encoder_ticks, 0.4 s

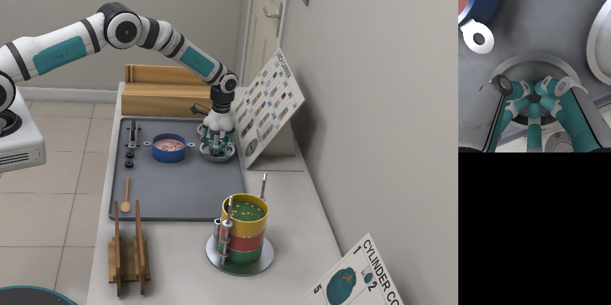R joints -3 66 61 0 53 23, 745 42 28, 0 0 -100, 94 -34 0, 12, tips 0 -14 145, 13 -4 145, 8 11 145, -8 11 145, -14 -4 145. Torso joints 697. Base. Camera -69 -1286 997, 46 71 -53, 87 -49 9
2008,2795,2747,2045,2650,2314,12,0,-14,145,13,-4,145,8,11,145,-8,11,145,-14,-4,145,697,0,0,2048

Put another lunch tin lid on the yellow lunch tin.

2028,2693,2807,2045,2692,2295,0,0,-4,139,-2,0,136,-1,-2,136,0,-1,136,2,0,135,697,0,0,2048
